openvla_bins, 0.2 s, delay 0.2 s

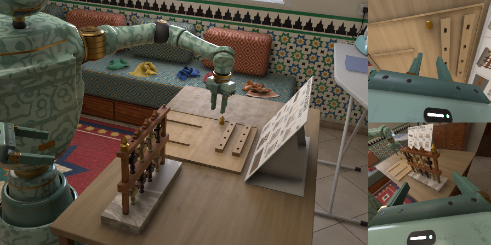R -330 59 906, 84 16 51, 40 45 -80, 110. L 136 -57 1519, -6 88 46, 76 34 -56, 36. Base. Camera 752, 6 -89 -46

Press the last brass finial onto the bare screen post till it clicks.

128 128 128 128 128 128 255 134 129 146 129 113 120 83 128 128 128
